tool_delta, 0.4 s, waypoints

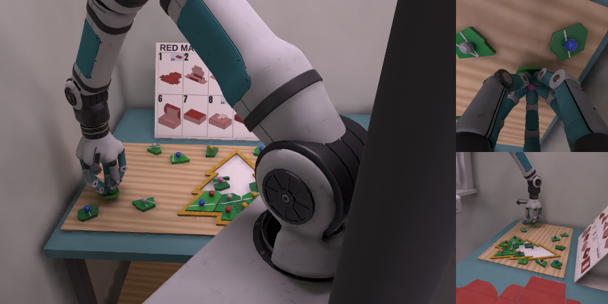R -296 582 743, 0 100 0, -75 0 67, 9, tips 0 -13 147, 13 -4 147, 8 10 147, -7 10 148, -12 -4 147. Base. Camera 1412, 0 55 84, 100 0 0

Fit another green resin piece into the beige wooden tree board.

R463465464500500475491t500505498i494502497m495494496r505494496l507502496 B500500500
